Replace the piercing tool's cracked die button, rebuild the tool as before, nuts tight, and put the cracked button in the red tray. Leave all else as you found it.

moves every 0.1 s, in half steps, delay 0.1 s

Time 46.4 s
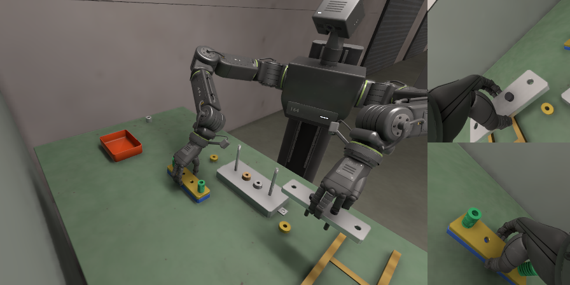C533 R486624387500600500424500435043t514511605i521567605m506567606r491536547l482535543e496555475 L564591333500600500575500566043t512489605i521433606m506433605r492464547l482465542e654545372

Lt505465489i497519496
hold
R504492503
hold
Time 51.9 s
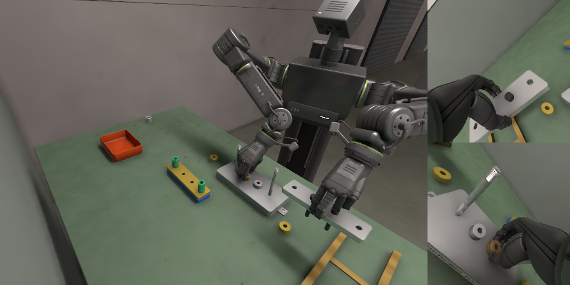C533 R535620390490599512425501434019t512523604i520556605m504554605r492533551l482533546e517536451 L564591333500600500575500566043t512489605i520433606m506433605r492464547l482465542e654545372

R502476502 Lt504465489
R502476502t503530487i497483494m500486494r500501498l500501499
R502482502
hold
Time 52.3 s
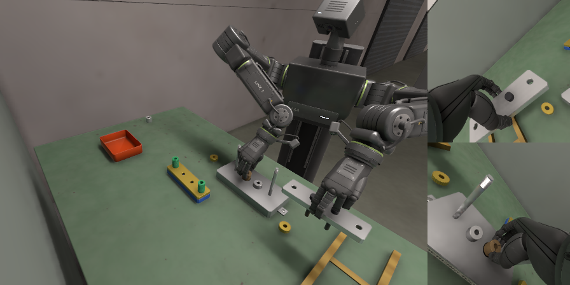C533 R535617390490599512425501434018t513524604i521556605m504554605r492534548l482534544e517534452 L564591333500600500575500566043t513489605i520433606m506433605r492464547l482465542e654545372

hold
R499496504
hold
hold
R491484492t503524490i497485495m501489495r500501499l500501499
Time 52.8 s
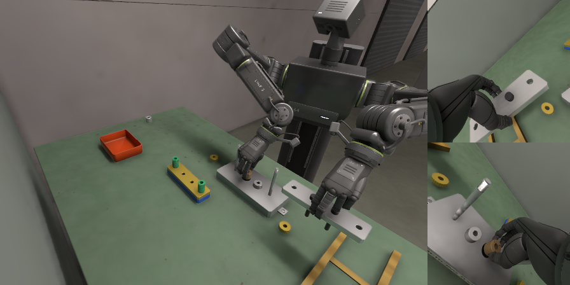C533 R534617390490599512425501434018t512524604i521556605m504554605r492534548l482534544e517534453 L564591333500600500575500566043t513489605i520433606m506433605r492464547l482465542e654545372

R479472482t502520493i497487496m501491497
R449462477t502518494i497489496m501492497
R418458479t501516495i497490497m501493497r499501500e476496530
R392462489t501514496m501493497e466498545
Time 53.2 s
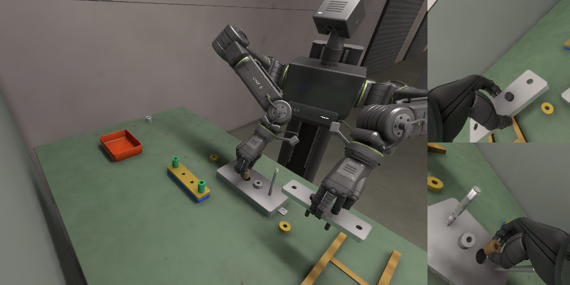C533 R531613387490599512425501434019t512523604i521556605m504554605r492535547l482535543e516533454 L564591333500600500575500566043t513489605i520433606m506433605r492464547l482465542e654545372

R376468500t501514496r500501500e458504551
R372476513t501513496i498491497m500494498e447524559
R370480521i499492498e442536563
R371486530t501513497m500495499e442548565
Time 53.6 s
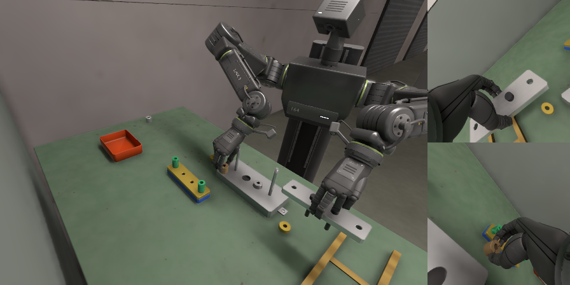C533 R512608386491599512425501434020t512522604i520556605m505554605r492536547l482535543e509534463 L564591333500600500575500566043t513489605i520433606m506433605r492464547l482465542e654545372

R370488534e448548564
R369492537t501512497e454546561
R371492540m500495498e461546558
R374496542e468542553
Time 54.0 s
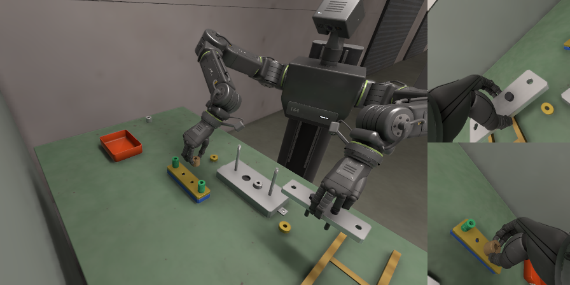C533 R490606390491599512425501434021t512522604i520556605m505555606r492536547l482535543e500541474 L564591333500600500575500566043t513489605i520433606m506433605r492464547l482465542e654545372

R376498545e473542546
R376500547e476546540
R377500551
R379502553
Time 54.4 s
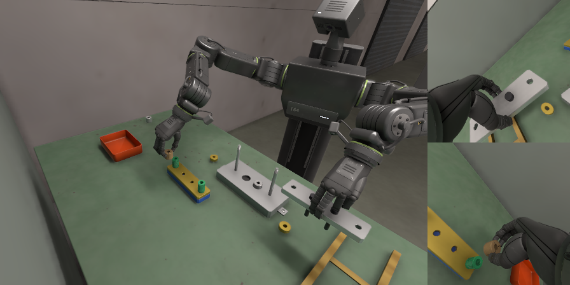C533 R468606397491599512425501434020t512522604i520556605m505554606r492536547l482535543e495548483 L564591333500600500575500566043t513489605i520433606m506433605r492464547l482465542e654545372

R380504556
R382508558
R383510562 Lt502465489
R386514567e495522505
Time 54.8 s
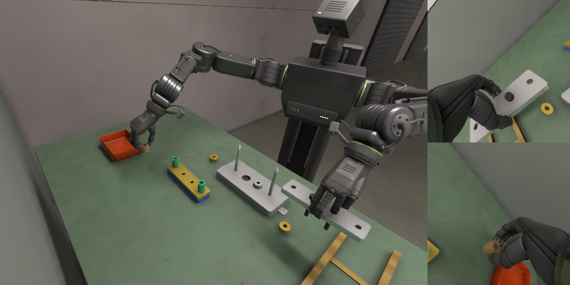C533 R447607406491599512425501434020t512522604i520556605m505554606r492536547l482535543e492554489 L564591333500600500575500566043t513489605i520433606m506433605r492464547l482465542e654545372

R390516572
R399522577
R410528581
R437534580
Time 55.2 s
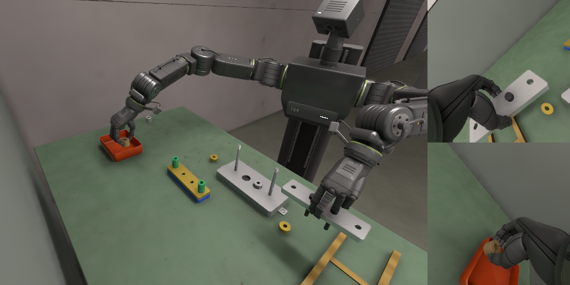C533 R430610416491599512425501434020t512522604i520556605m505554606r492536547l482535543e491558491 L564591333500600500575500566043t512489605i520433606m506433605r492464547l482465542e654545372

R463538573
R486540552
R499538528
R504534509
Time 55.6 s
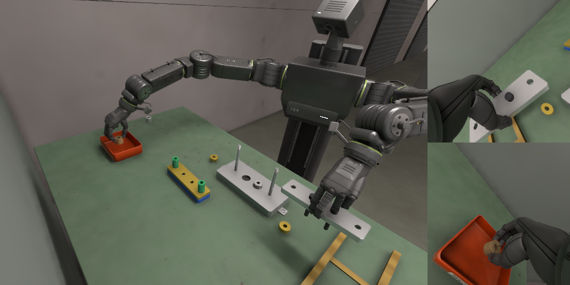C533 R419617430491599511425500434020t512522604i520556605m505554606r492536547l482535543e491563496 L564591334500600500575500566043t512489605i520433606m506433605r492464547l482465542e654545372

R504530503
hold
hold
hold
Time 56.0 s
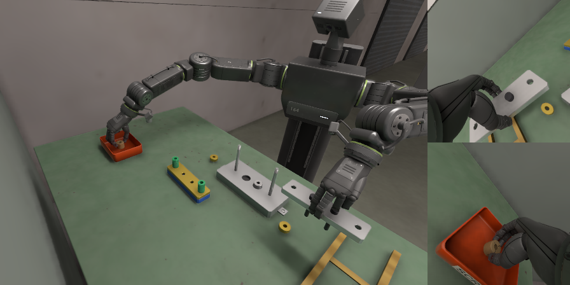C533 R419623431490599512425500434020t512522604i520556605m505554606r492536547l482535543e490565496 L564591333500600500575500566043t512489605i520433606m506433605r492464547l482465542e654545372

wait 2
R504498501
hold
Rt501506499i499496499m500497499
R506494503t500501500i500501500m500500501
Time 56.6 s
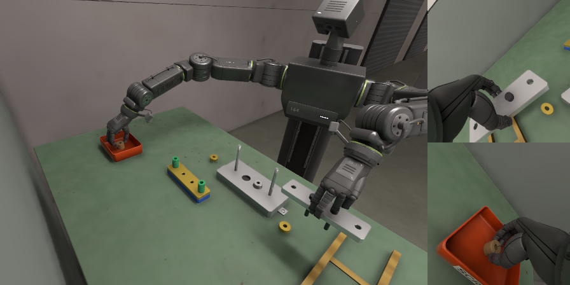C533 R419624431490599511425500434020t512522604i520556605m505554605r492536547l482535543e490565496 L564591333500600500575500566043t512489605i520433606m506433605r492464547l482465542e654545372

Rt500499500m500501500
Rt500499500i500502500m500502500
Rt500498500i500502500m500502500
Rt500497500i500503500m500503500
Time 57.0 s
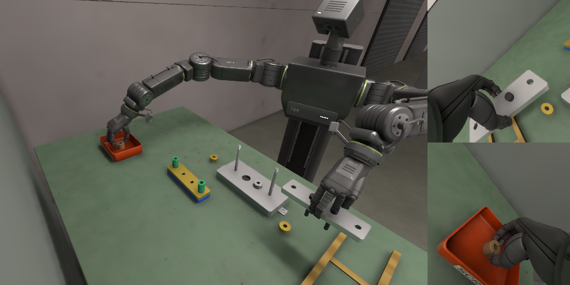C533 R419624431490599511425500434024t512520605i521558605m505556606r492536547l482535543e490565496 L564591333500600500575500566043t512489605i520433606m506433605r492464547l482465542e654545372

R504488501t500492500i500508500m500509500r500500502l500499503
R504476501t500488500i500512500m500514499r500499503
R504460503t500489500i499511500m500513500r500498506l501498505e501480494
R504448503l500500503
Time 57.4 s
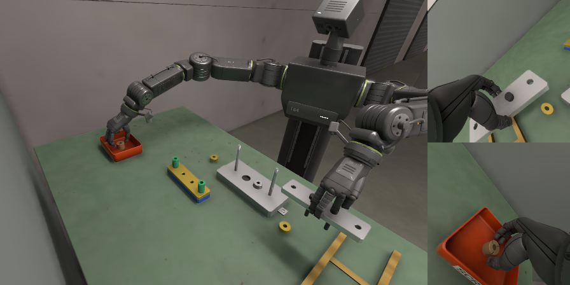C533 R419622431490599511425500434039t512513605i521566606m505564606r492535549l481534545e490565496 L564591333500600500575500566043t512489605i520433606m506433605r492464547l482465542e654545372

R506444513m500503500r500500503l500500502
R509448528r500500502l500500501
R516460556r500500502l500500501
R522470583
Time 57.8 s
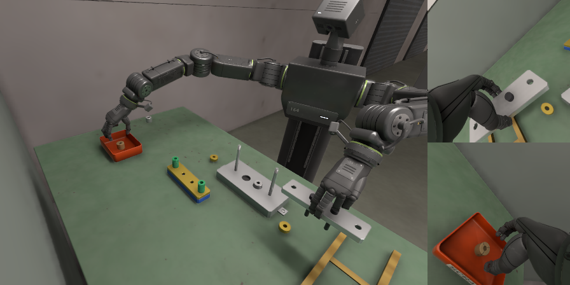C533 R419614432490599511425500434053t512507605i520572606m505572606r492534553l482534548e491561499 L564591333500600500575500566043t512489605i520433606m506433605r492464547l482465542e654545372

R527480609l500500501
R529486621l501499501
R530494625l501499501
R532500628
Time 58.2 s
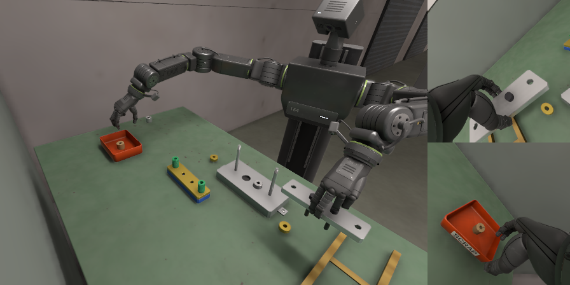C533 R422610448490599511425500434054t512506605i520572606m505572606r492534555l482533549e493562517 L564591334500600500575500566043t512489605i520433606m506433605r492464547l482465542e654545372

R532506628
R532512628
R531518623
R529524619e555552579
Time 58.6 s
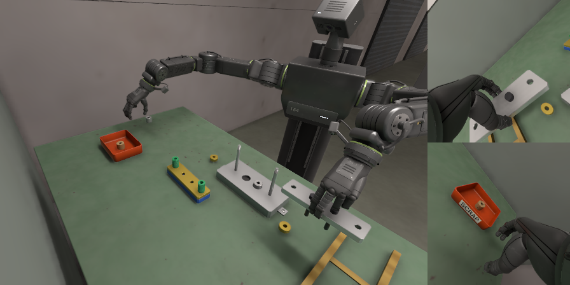C533 R427611469490599511425500434054t512506605i520572606m505572606r492534555l482533550e499570536 L564591333500600500575500566043t512489605i520433606m506433605r492464547l482465542e654545372

R525530600e546548559
R519538575500500498500e535536541
R512536545
hold
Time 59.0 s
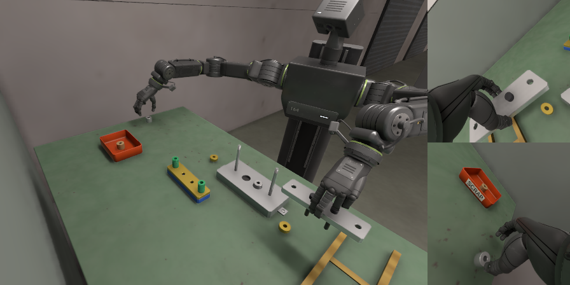C533 R431616486490599511425500434054t512506605i520572606m505572606r492534555l482533550e508578547 L564591334500600500575500566043t512489605i520433606m506433605r492464547l482465542e654545372

hold
hold
hold
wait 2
R504496501
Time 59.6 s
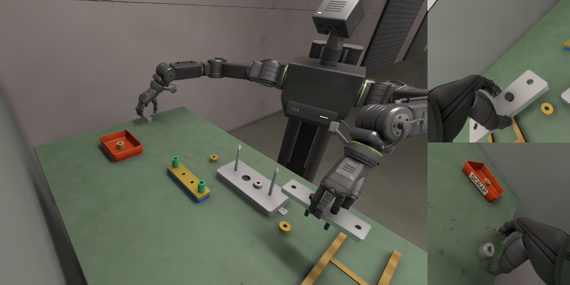C533 R432619488491599511425501434054t512506605i520572606m505572606r492534555l482533550e509579549 L564591333500600500575500566043t512489605i520433606m506433605r492464547l482465542e654545372

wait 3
R504512501t501502500i500498500m500497500
R502526502t501507500i500492500m500492500
R502532502t500511500i500489500m500488500
R502528502t500511500i500489500m500488500
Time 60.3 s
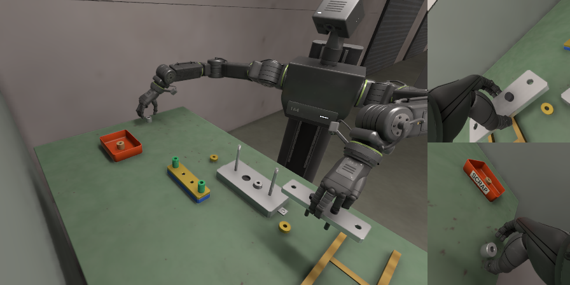C533 R432622488491599511425501434045t513510605i520568606m505567606r492534555l482533550e509579549 L564591333500600500575500566043t512489605i520433606m506433605r492464547l482465542e654545372

Rt500510500i500487500m500487500
Rt500511500i500487500m500487500
Rt500511500i500493500m500494500
Rt500503499i500498499m500498499
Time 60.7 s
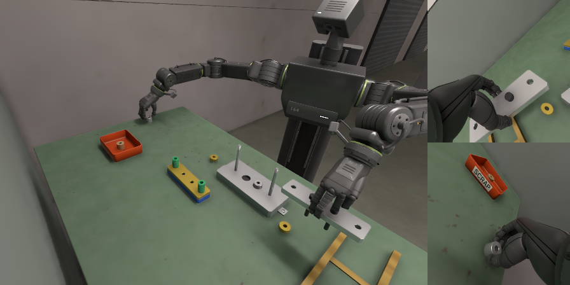C533 R432625488491599511425500434022t512519605i520554606m505554607r492534555l482533550e509579549 L564591333500600500575500566043t512489605i520433606m506433605r492464547l482465542e654545372

R504500503t501509497i499497498m500497497r500500499l500500499
Rt502513495i499494497m500493496r500500497l500500498
Rt502515496i499493498
R504496503t501514496l501500498
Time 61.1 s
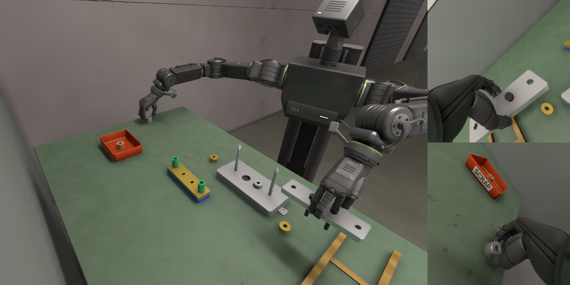C533 R432625488491599511425501434021t513520604i520554605m505554605r492534553l482533548e509579549 L564591333500600500575500566043t512489605i520433606m506433605r492464547l482465542e654545372

R504486501r500500498l501500498
R504474499r500500498
R510448490
R518424477t501513497r500500498l500500498
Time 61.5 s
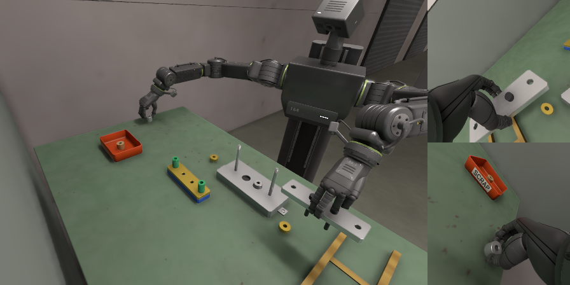C533 R432623488491599511425501434021t513521604i520554605m505554605r492534551l483533546e509579549 L564591333500600500575500566043t512489605i520433606m506433605r492464547l482465542e654545372

R533410453
R547410431
R559420411r499501498l500501499
R566432402
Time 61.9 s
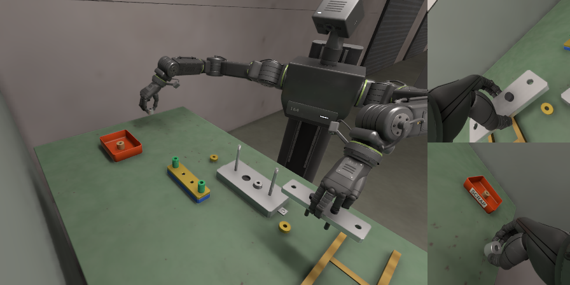C533 R437609480491599511425500434021t513521604i520554605m505554605r492534549l483533545e508577547 L564591334500600500575500566043t512489605i520433606m506433605r492464547l482465542e654545372

R571444397
R576454394
R578460392r500501499l500501499
R580466393
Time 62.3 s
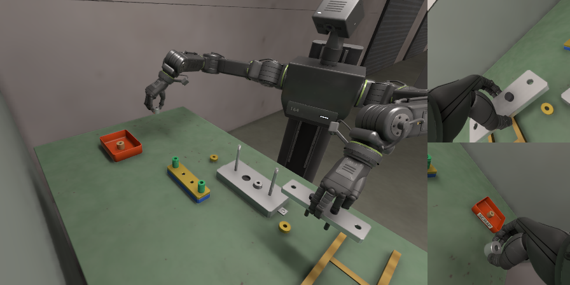C533 R448600462490599512425500434021t513521604i520554605m505554605r491534548l482534544e503572541 L564591333500600500575500566043t512489605i520433606m506433605r492464547l482465542e654545372

R580470393
R582474393
R584478393e471450415
R584482393e474446410
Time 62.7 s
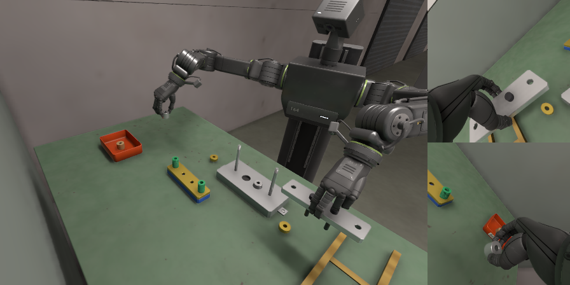C533 R460596446490599512425501434021t513521604i520554605m505554605r492535547l482535543e497566530 L564591333500600500575500566043t512489605i520433606m506433605r492464547l482465542e654545372

R586484396e479440401
R588488396e488430396
R590492396e499416392
R591494399e508416388
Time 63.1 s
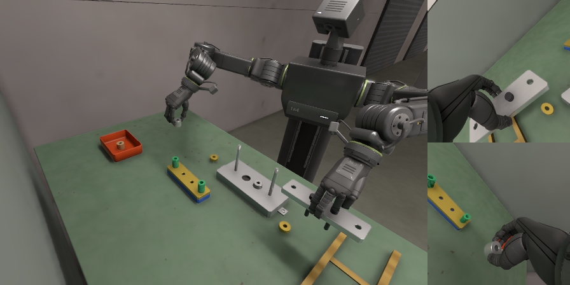C533 R476594425491599512425501434021t513521604i520554605m505554605r492535547l482535543e493556514 L564591333500600500575500566043t512489605i520433606m506433605r492464547l482465542e654545372

R593498401e519418384
R595502403e528428379
R598506406e532446378
R602510409e542450380
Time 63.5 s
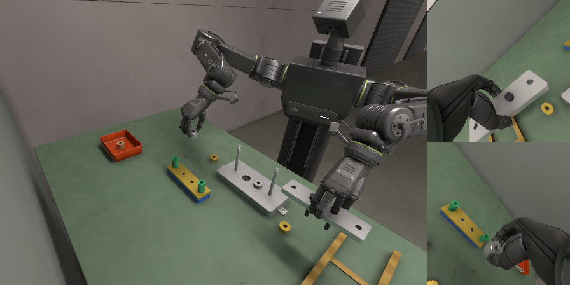C533 R489594410491599512425501434021t513521604i520554605m505554605r492535547l482535543e495542495 L564591333500600500575500566043t512489605i520433606m506433605r492464547l482465542e654545372

R605516415e550458381
R608522422e553470384
R612532431e561476389
R614540443e566482394
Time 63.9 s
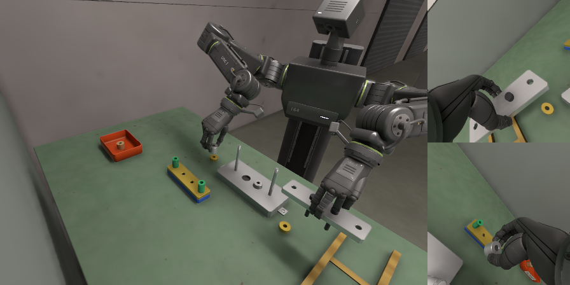C533 R506597394491599512425501434021t513521604i520554605m505554605r492535547l482535543e503535475 L564591333500600500575500566043t512489605i520433606m506433605r492464547l482465542e654545372

R616552464e561490407
R612558488
R599560512e539506440
R578558528e538496456
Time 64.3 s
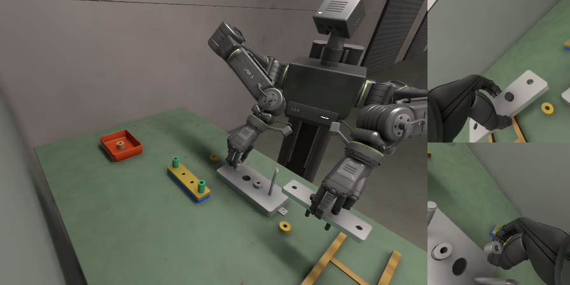C533 R527607386490599512425501434021t513521604i520554605m505554605r492535547l482535543e513532459 L564591333500600500575500566043t512489605i520433606m506433605r492464547l482465542e654545372

R548550529e530496471
R523540518
R506524509
hold
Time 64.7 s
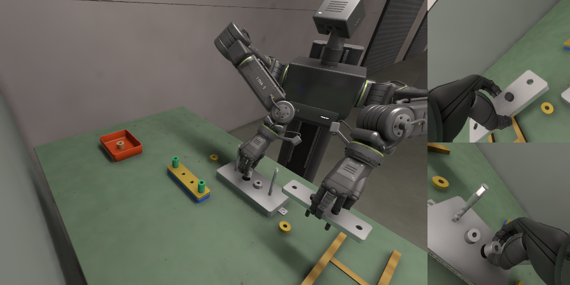C533 R535616389490599511425500434021t513521604i520554605m505554605r492535547l482535543e518532453 L564591333500600500575500566043t512489605i520433606m506433605r492464547l482465542e654545372

hold
Li499518496m498518495
hold
hold
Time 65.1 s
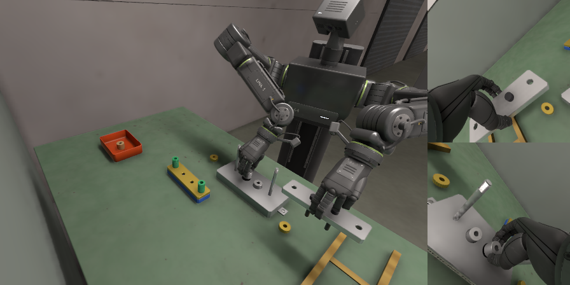C533 R535617390491599512425501434021t513521604i520554605m505554605r492535547l482535543e518533452 L564591333500600500575500566043t512489605i520433606m505433605r492464547l482465542e654545372

hold
hold
R499500504
hold
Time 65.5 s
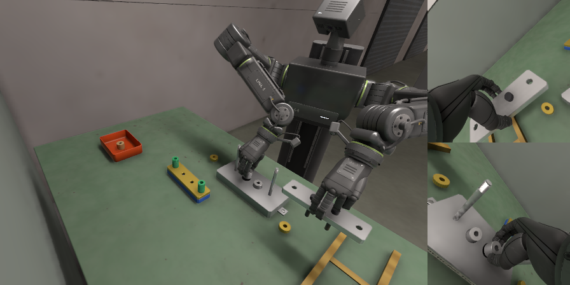C533 R535617389491599512425501434021t513521604i520554605m505554605r492535547l482535543e518533453 L564591333500600500575500566043t512489605i520433606m504433606r492464547l482465542e654545372

hold
hold
Rt499513497i499492498m500494498r500501499
hold
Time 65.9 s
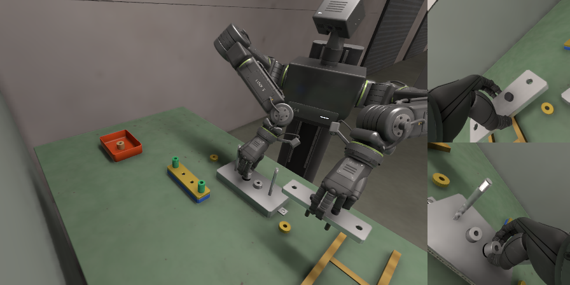C533 R535617390491599512425501434021t513521604i520554605m505554605r492535547l482535543e518533453 L564591333500600500575500566043t512489605i520433606m504433606r492464547l482465542e654545372

hold
R497500504496500499500t502521493i498489496m500490496r500500501
R495502503494500497500t504528489i497486494m499487494
R497506504t504529489m499486494
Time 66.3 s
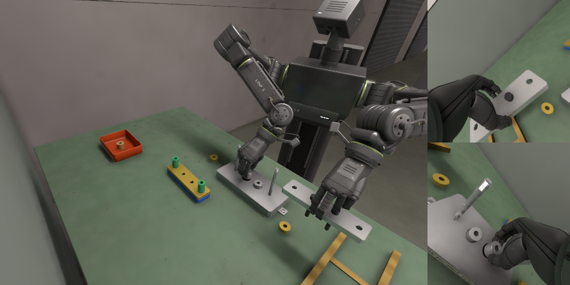C533 R535617390491599511425500434020t512521604i521553605m506554605r492536547l482535543e517533453 L564591333500600500575500566043t512489605i520433606m504433606r492464547l482465542e654545372

R497508504t504529489i497484495m499485494r500500499
R499510504i497484494
R499512504
R502514502
